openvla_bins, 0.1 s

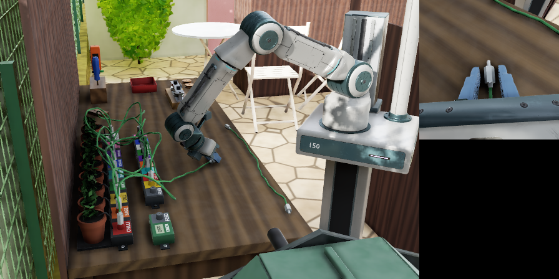R 11 60 1595, 44 43 79, 79 24 -57, 29. Base. Camera 699, 0 -92 -39

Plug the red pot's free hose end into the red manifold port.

128 128 128 128 128 128 0 128 128 128
